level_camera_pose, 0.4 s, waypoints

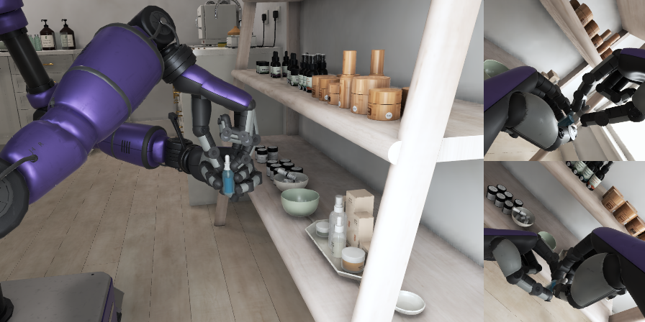R -45 279 932, 3 100 -3, 95 -2 33, 7, tips 27 65 217, 42 99 219, 10 98 219, -17 71 106, -37 70 96. L -42 335 938, 5 8 -100, -100 0 -5, 23, tips 26 -58 218, 41 -106 219, 11 -107 219, -17 -75 98, -39 -73 89. Camera 487, -1 29 96, 100 3 0
R489570483503600497595498533007t500500500i500500500m500500500r500500500l500500500 L489584485505508400400500495023t500500500i500500500m500500500r500500500l500500500

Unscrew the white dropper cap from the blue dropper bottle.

R489569483503600498581498558000t502529490i497485495m500487494r499501494l499502493 L490584485497508400400500503008t503470490i498515495m500514494r500500499l501501500
